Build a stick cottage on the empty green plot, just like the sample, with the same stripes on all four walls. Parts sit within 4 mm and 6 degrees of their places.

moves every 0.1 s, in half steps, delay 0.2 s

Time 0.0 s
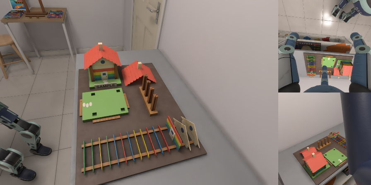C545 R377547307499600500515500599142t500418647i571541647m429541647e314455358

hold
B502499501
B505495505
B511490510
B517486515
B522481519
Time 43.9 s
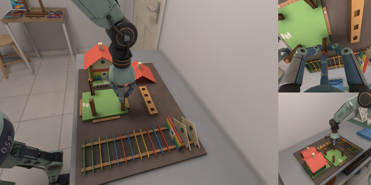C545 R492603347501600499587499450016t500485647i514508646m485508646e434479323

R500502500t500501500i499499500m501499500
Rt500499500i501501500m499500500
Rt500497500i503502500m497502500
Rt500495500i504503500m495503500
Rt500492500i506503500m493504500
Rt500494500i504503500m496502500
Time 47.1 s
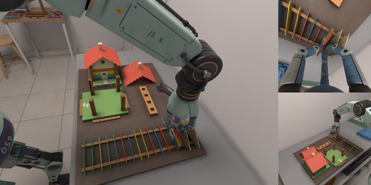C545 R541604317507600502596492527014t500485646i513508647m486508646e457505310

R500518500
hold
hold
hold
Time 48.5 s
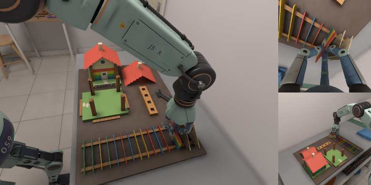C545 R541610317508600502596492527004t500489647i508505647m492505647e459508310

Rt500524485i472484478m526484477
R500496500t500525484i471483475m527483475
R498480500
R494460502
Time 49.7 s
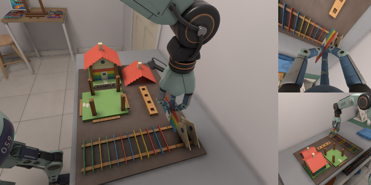C545 R531583322509600501596491527000t500492646i505504645m495504645e445487311

R404498542
R402500544500500506500
R402500544500500506500
R402502544500500506500
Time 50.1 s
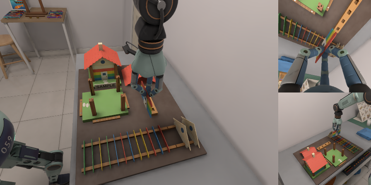C545 R508579332506600500596494527000t500492646i505504645m495504645e428473315

R402502542500500506500
R402502542498500506500
R404500542
R404500544500500506500
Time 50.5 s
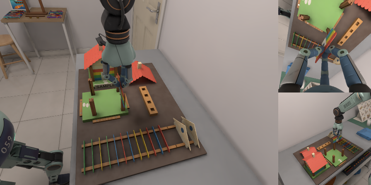C545 R489579340503600500596497527000t500492646i505504645m495504645e419467316

R406502542
R416506536500500506500
R443516525
R469526515
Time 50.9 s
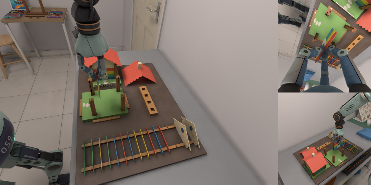C545 R466579350501600499596499527000t500492646i505504645m495504645e406461316

R490520506
hold
hold
hold
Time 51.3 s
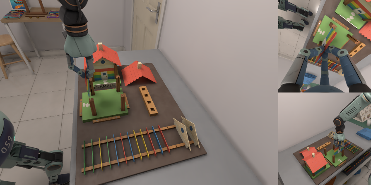C545 R459583353499600498596501527000t500492646i505504645m495504645e406461317

hold
R502502502500498500500
R504504502
hold
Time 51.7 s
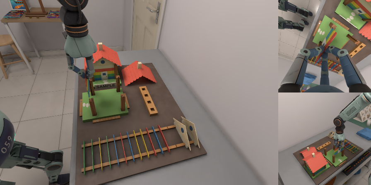C545 R459583353499600499596501527000t500492646i505504645m495504645e407462317

R502502500
R500504500
R500508500
R500508500
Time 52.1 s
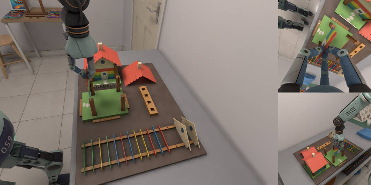C545 R460584353499600499596501528000t500492646i505504645m495504645e407462318

R500508500
hold
R500502500
hold
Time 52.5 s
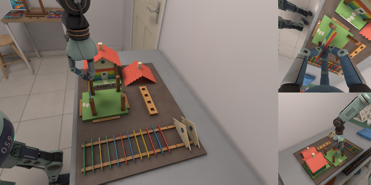C545 R460586353499600499596501528000t500492646i505504645m495504645e408462318

hold
R500520500
R500542500
R500556500
R500558500
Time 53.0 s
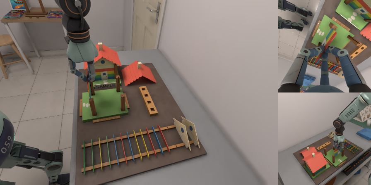C545 R460589353499600499596501528000t500492646i505504645m495504645e409463319

R498558500
R500554500
R500544500
R500530500
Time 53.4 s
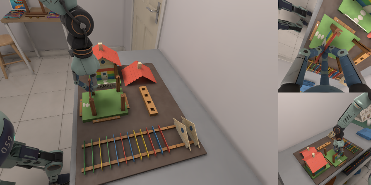C545 R460603353499600499596502528000t500492646i505504645m495504646e419469325

R500514500
hold
hold
hold
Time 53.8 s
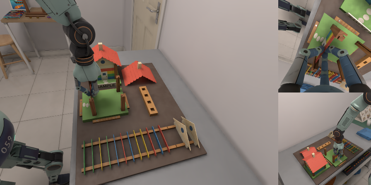C545 R460607353499600499596501528000t500492646i505504645m495504646e421471327

Rt500518489i479487483m521487483
Rt500506497i492495495m508495495
Rt500499500i501500500m499500500
Rt500497500i503502500m497501500
Rt500496500i504502500m496502500
Rt500497499
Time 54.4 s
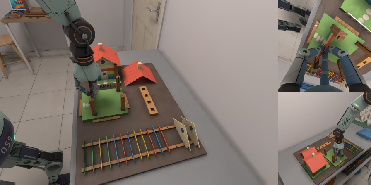C545 R460607353499600499596501528002t500489647i507505645m493505646e421471326

hold
Rt500499500i502501500m497501500
Ri503501501
Rt500499501m497501501
hold
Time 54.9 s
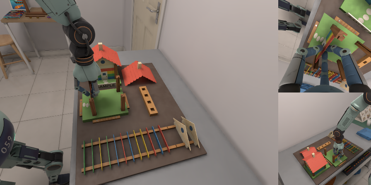C545 R460607353499600499596501528009t500486646i510506645m489506646e421471327

hold
R500474500
R500448496
R507434484
R520436467
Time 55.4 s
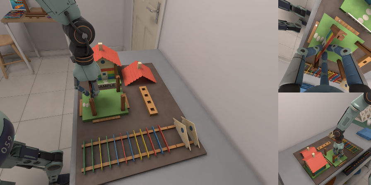C545 R460605353499600499596501528013t500485647i512507646m487507647e420470326

R541462438
R558490411
R565504397
R565506397
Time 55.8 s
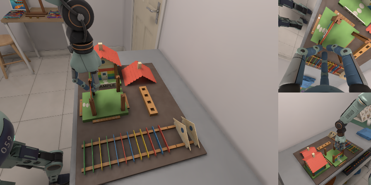C545 R464593345499600499596501528013t500485647i512507646m487507647e414465318

R565508395498500498500
R563514397
R558534403
R554558412498502498500
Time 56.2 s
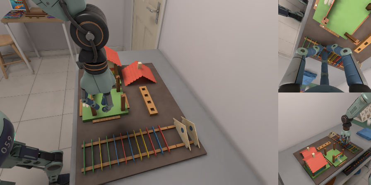C545 R478593323499600500596501528013t500485647i512507646m487507647e421467311

R539582440
R522592465
R509578484
R500554494
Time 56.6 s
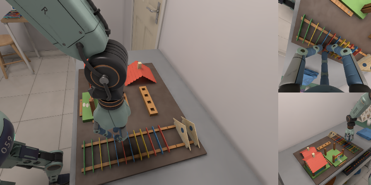C545 R490608304499600500596501527013t500485647i512507646m487507647e437478305

R498528500
hold
hold
R500500500
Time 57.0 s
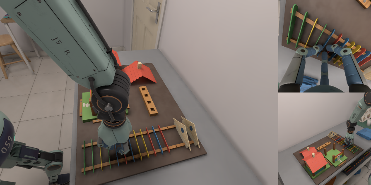C545 R490617303500600499596501527013t500485647i512507646m487507647e441482304

R500502500
R500512500
R500522502
R502524502
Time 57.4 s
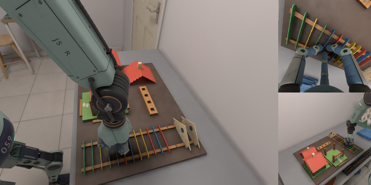C545 R490618303500600499596500527013t500485647i512507646m487507647e441483305

R500522502
R500512500
R500504500
hold
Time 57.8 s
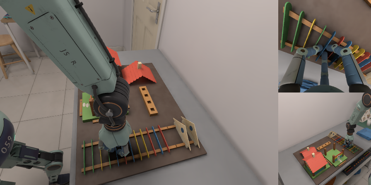C545 R490623303500600499596501527013t500485647i512507646m487507647e444485305

hold
Rt500505500i496498500m505498500
hold
Rt500505500i496498500m505497500
Rt500505500i496498500m505497500
Rt500500499i496497500m505497499
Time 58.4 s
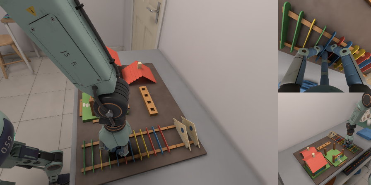C545 R490623303500600499596500527007t500488647i510506646m490506647e444486305

Rt500505497i495496497m506496496
Rt500515491i484490488m517489487
Rt500524485i475485477m526484477
R500490500t500525484i473484475m528483474
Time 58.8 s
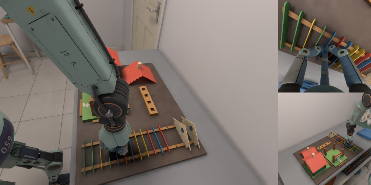C545 R490623303500600499596500527002t500489647i507504647m493504647e444486305

R500470500
R500442500i474485477
R500414500
R498400508500494502500
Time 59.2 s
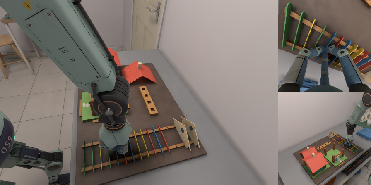C545 R490620303500600499596500527000t500492646i505504645m495504645e443484305

R493400520500486502500i474484477
R490420536500478502500
R486446547500470502500
R483470557500464500500
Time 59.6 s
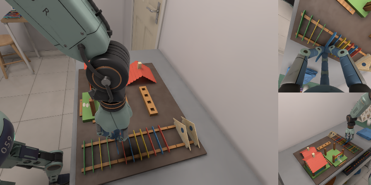C545 R490600305500600499595500532000t500492646i505504645m495504645e431473305

R483486559500462500500
R485494557500462502500
R483498557502462502500
R483500559502462500500
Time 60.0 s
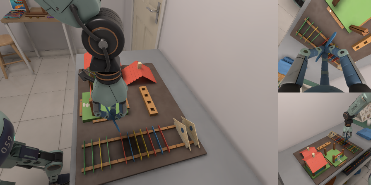C545 R486591318500600498582501557000t500492646i505504645m495504645e423469311

R481502559500462500500
R481502559500462500500
R483500557500462500500
R483500557502462500500
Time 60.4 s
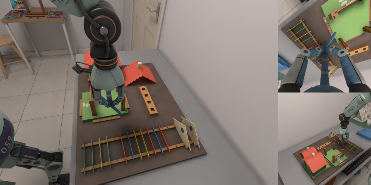C545 R483591329500600498565501576000t500492646i505504645m495504645e422468314

R483502559502462502500
R483502559500462502500
R483502559500462500500
R481500557500462500500
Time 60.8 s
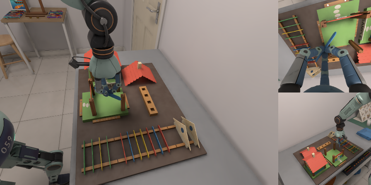C545 R479592342500600499540501592000t500492646i505504645m495504645e421469319

R481500557500462500500
R483500557502462500500
R483500559502462502500
R483502559500462502500
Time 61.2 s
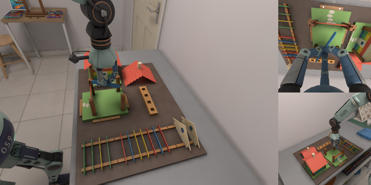C545 R475592355500600498512502599000t500492646i505504645m495504645e420469324

R483502557500462500500
R484510549500468500500
R491522532502480500500
R495526516502490500500
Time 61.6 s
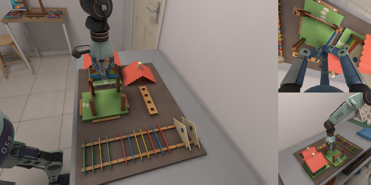C545 R471592368500600498483502598000t500492646i505504645m495504645e420471329

hold
hold
R500500500500500500500
hold
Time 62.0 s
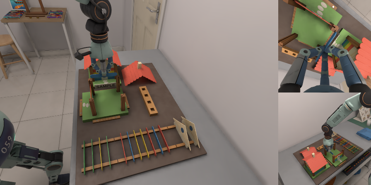C545 R470596372500600498473502596000t500492646i505504645m495504645e421473332

R500502500
R500504500
R500506500
R500506500
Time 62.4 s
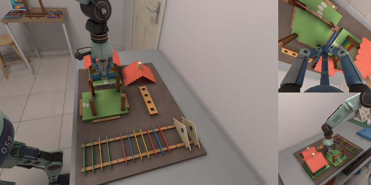C545 R470596372500600498473502596000t500492646i505504645m495504645e421473333

R500508500
R500508502
R500506502
R500504500
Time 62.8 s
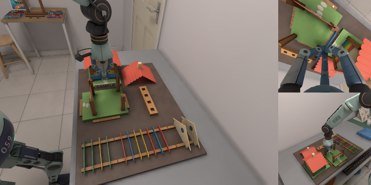C545 R470598372500600498473502596000t500492646i505504645m495504645e422474333

hold
hold
hold
R500520500
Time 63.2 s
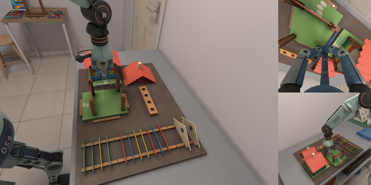C545 R470599372500600498473502596000t500492646i505504645m495504645e423474333

R500542500
R500556500
R500558500
R498558500
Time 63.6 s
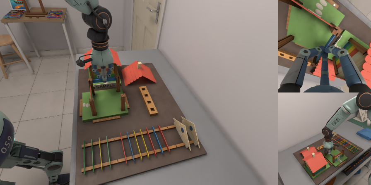C545 R470605372500600498473502596000t500492646i505504645m495504645e425476335

R498554500
R500544500
R502530500
R500514500
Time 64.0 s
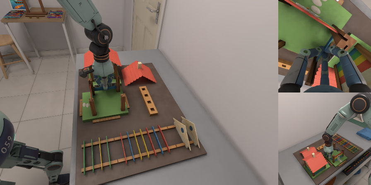C545 R470617372500600498473502596000t500492646i505504645m495504645e430483339

hold
hold
hold
Rt500513493i486491490m515491489
